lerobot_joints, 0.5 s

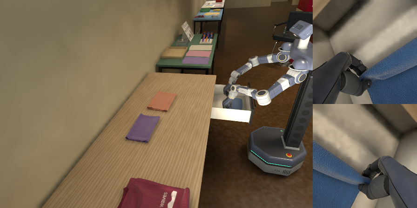R joints 33 65 -98 77 53 -67 53, 519 -124 689, -34 0 -94, 94 1 -34, 5, tips 16 37 124, 21 58 125, 3 57 125, -13 52 122, -28 54 109. L joints 34 67 -99 78 54 -66 54, 518 131 689, -34 0 -94, -94 0 34, 6, tips 17 -36 124, 21 -58 125, 4 -57 125, -13 -52 122, -27 -54 109. Torso joints 481. Base. Camera 607 1803 1801, 30 -79 -54, -95 -30 -9
{"right_j1.pos": 32.6, "right_j2.pos": 65.4, "right_j3.pos": -97.6, "right_j4.pos": 77.4, "right_j5.pos": 53.2, "right_j6.pos": -67.0, "right_j7.pos": 52.8, "right_grip.pos": 5, "right_thumb_x.pos": 16.0, "right_thumb_y.pos": 37.2, "right_thumb_z.pos": 124.0, "right_index_x.pos": 20.8, "right_index_y.pos": 58.0, "right_index_z.pos": 125.3, "right_middle_x.pos": 3.5, "right_middle_y.pos": 56.6, "right_middle_z.pos": 124.5, "right_ring_x.pos": -12.9, "right_ring_y.pos": 51.8, "right_ring_z.pos": 121.6, "right_little_x.pos": -27.7, "right_little_y.pos": 53.6, "right_little_z.pos": 109.2, "left_j1.pos": 33.8, "left_j2.pos": 66.5, "left_j3.pos": -99.2, "left_j4.pos": 78.3, "left_j5.pos": 54.0, "left_j6.pos": -66.1, "left_j7.pos": 53.8, "left_grip.pos": 6, "left_thumb_x.pos": 16.8, "left_thumb_y.pos": -36.4, "left_thumb_z.pos": 123.9, "left_index_x.pos": 21.1, "left_index_y.pos": -58.0, "left_index_z.pos": 125.4, "left_middle_x.pos": 4.4, "left_middle_y.pos": -56.6, "left_middle_z.pos": 124.7, "left_ring_x.pos": -12.7, "left_ring_y.pos": -51.8, "left_ring_z.pos": 122.0, "left_little_x.pos": -27.2, "left_little_y.pos": -53.7, "left_little_z.pos": 109.2, "t1.pos": 480.5, "forward.pos": 0.0, "left.pos": 0.0, "turn_left.pos": 0.0}

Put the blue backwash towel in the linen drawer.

{"right_j1.pos": 31.3, "right_j2.pos": 64.0, "right_j3.pos": -97.8, "right_j4.pos": 74.2, "right_j5.pos": 51.1, "right_j6.pos": -64.0, "right_j7.pos": 52.3, "right_grip.pos": 0, "right_thumb_x.pos": 17.7, "right_thumb_y.pos": 59.6, "right_thumb_z.pos": 114.9, "right_index_x.pos": 20.0, "right_index_y.pos": 44.9, "right_index_z.pos": 120.4, "right_middle_x.pos": 4.0, "right_middle_y.pos": 51.4, "right_middle_z.pos": 122.3, "right_ring_x.pos": -12.9, "right_ring_y.pos": 51.8, "right_ring_z.pos": 121.6, "right_little_x.pos": -27.7, "right_little_y.pos": 53.6, "right_little_z.pos": 109.2, "left_j1.pos": 32.5, "left_j2.pos": 65.0, "left_j3.pos": -99.4, "left_j4.pos": 75.0, "left_j5.pos": 51.9, "left_j6.pos": -63.2, "left_j7.pos": 53.4, "left_grip.pos": 0, "left_thumb_x.pos": 17.9, "left_thumb_y.pos": -58.7, "left_thumb_z.pos": 114.8, "left_index_x.pos": 20.4, "left_index_y.pos": -45.7, "left_index_z.pos": 120.8, "left_middle_x.pos": 4.6, "left_middle_y.pos": -51.0, "left_middle_z.pos": 122.3, "left_ring_x.pos": -12.6, "left_ring_y.pos": -52.0, "left_ring_z.pos": 121.7, "left_little_x.pos": -27.1, "left_little_y.pos": -53.6, "left_little_z.pos": 109.2, "t1.pos": 480.5, "forward.pos": 0.2, "left.pos": 0.0, "turn_left.pos": 0.0}
